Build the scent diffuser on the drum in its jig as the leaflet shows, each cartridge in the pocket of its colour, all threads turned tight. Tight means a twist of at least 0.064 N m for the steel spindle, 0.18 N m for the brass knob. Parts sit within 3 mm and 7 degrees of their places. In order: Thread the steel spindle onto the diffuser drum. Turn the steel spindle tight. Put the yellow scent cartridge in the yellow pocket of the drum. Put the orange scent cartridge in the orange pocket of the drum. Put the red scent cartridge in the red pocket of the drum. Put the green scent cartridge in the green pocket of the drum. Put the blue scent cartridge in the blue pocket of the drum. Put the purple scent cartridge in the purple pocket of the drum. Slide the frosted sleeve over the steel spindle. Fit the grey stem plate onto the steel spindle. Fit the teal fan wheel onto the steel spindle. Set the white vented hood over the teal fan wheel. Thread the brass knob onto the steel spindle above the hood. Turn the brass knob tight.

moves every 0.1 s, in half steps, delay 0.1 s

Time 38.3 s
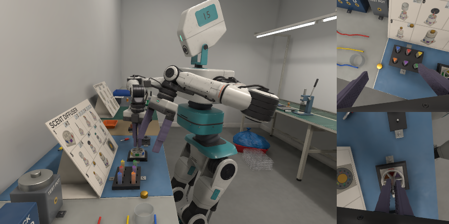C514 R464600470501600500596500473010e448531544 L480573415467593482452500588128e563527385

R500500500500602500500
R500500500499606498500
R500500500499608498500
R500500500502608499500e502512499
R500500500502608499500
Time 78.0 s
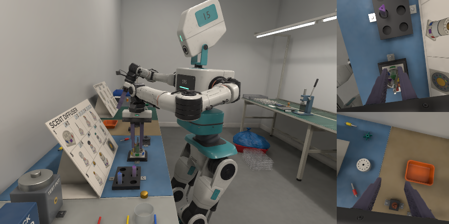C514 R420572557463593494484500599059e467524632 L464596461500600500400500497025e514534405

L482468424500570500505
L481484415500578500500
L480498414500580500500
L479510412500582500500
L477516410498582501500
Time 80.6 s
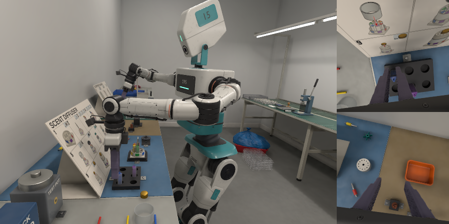C514 R420572557463593494484500599059e467524632 L453604409500600500491500600016e527534396

L501454504500508500500
L506454518500538500500
L512466533500566500500
L515478541499578498500
L517488544499584498500e502490499
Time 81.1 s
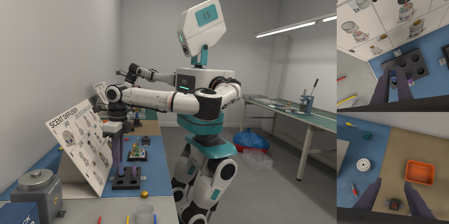C514 R420572557463593494484500599059e467524632 L454594415499600500525500597016e527531396

L515492546502584499500e502488499
L515490546502584499500
L515490546502584499500
L515490546500584500500
L517490544500584500500
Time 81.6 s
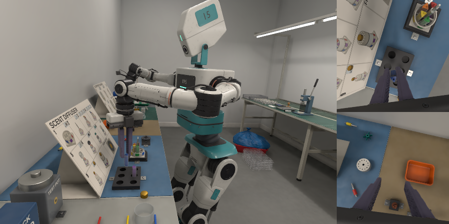C514 R420572557463593494484500599059e467524632 L459591427500600500588500548016e527528396

L517490544502584499500
L515490546502584499500
L515490546500584500500
L515490546500584500500
L515490546500584500500
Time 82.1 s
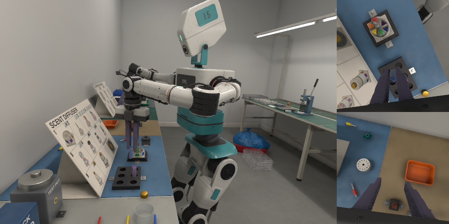C514 R420572557463593494484500599059e467524632 L463588440499600500595501468016e525528397

L515490546499584498500
L515490546500584497500
L515490546502584499500
L517490544500584500500
L517490544500584500500e482490513
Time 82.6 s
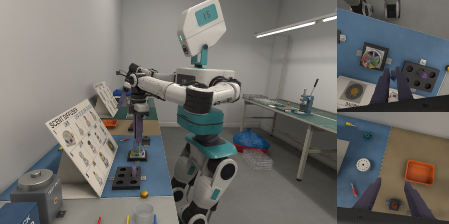C514 R420572557463593494484500599059e467524632 L468585454500600500534500406016e520527400

L515490546502584499500e481492511
L514496544502582499500e482496516
L515500541500576500500
L512506531500556500500
L508510521500534500500
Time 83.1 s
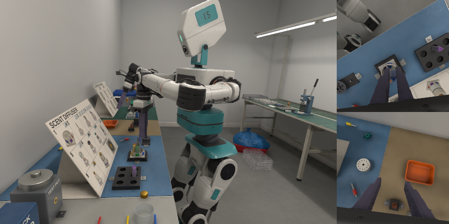C514 R420572557463593494484500599059e467524632 L472584464500600500468500405016e516526404

L503508510500516500500
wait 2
L500500500500500500500
hold
L498506501500502500500
L496518501501502502500
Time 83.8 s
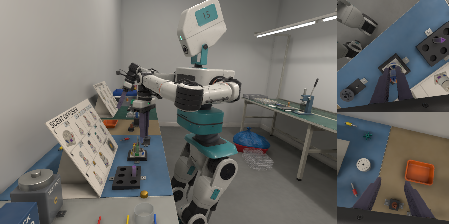C514 R420572557463593494484500599059e467524632 L472586466500600500457500410016e514526405

L494532502501502502500
L496544501
L500544500
L500534500
L500522500
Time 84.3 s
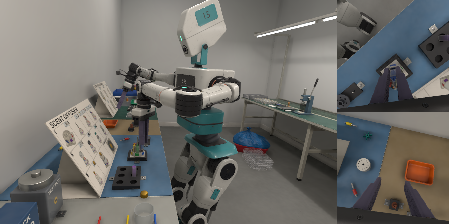C514 R420572557463593494484500599059e467524632 L471596467500600500456500410016e515532405

L500520500
L500518500
L500518500
L500514500
hold
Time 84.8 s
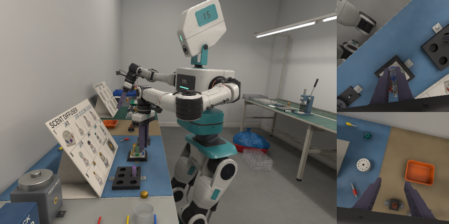C514 R420572557463593494484500599059e467524632 L472601467500600500456500410016e515534405

hold
hold
hold
L500500500500500500510
L500500500500500500509
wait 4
L499486498500496500500
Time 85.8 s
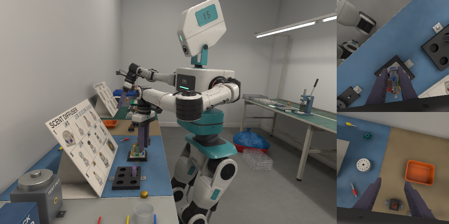C514 R420572557463593494484500599059e467524632 L471601467500600500456500410026e515534405

L499460498500488500500
L500448493500466500500
L499454486500436500500
L496470478499416498505
L493486470500410497500
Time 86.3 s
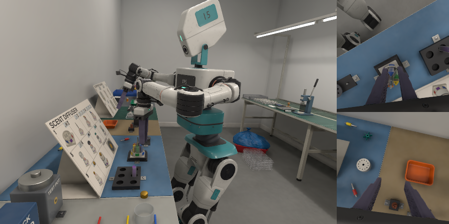C514 R420572557463593494484500599059e467524632 L471591464499600500491500400025e516529404

L493496466502408499500
L494502460500408500500
L492506459500410500500
L492506459500410500500e519496486
L494506460500410500500
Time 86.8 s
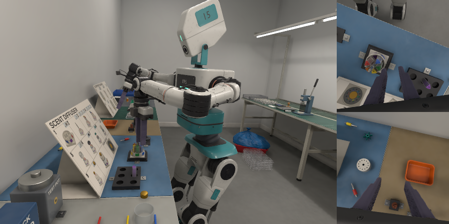C514 R420572557463593494484500599059e467524632 L469590454500600501571500430030e521530399

L494504460500410500500
L494506460500408500500
L492506459500408500500
L492504459500410500500
L492504459500410500500
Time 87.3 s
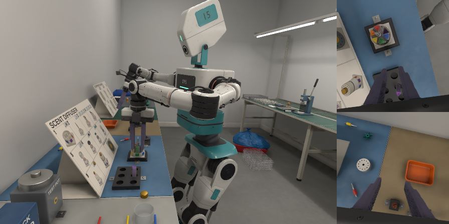C514 R420572557463593494484500599059e467524632 L468592444500600501600500501030e526530396

L494506460500410500500
L494506460500410500500
L491506460499408498500e514498492
L491506460499408498500e513498493
L494506460498412501500e513500493
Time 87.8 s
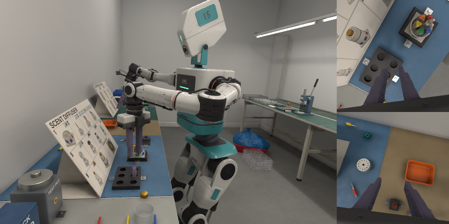C514 R420572557462592494484500599059e467523632 L465593431500600501556499583030e530531394

L494510460498414501500e513502493
L493512466500426500500
L496514478500448500500
L498510487498470501500
L499504496
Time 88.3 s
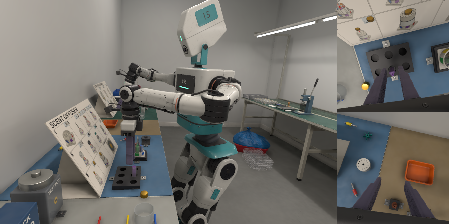C514 R420572557463593494484500599059e467524632 L464596423500600501495499600030e533532393

L500502500500498500500
hold
hold
L500516500
L502530499
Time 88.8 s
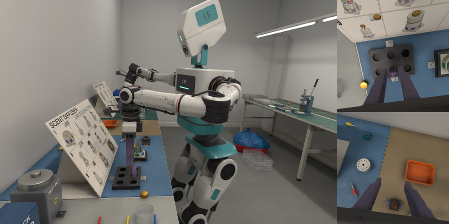C514 R420572557463593494484500599059e467524632 L464597422500600500490500599030e533532393

L502532499
L500526500500500500470
L500516500
hold
hold
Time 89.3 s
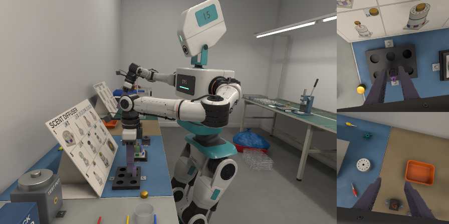C514 R420572557463593494484500599059e467524632 L464604422500600500490500600022e533535393

hold
hold
L500496500
L500474500
L501452504500506500500
L503450525500534500500
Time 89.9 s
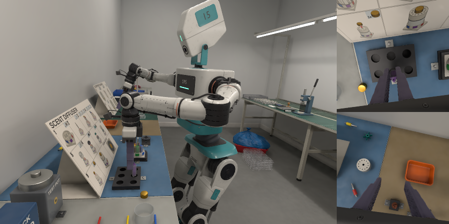C514 R420572557463593494484500599059e467524632 L464600422500600500491500600016e533534393

L508460546499562498500
L509468557499578498500
L508470563500582500500
L508474563502582499500
L510474562502582499500
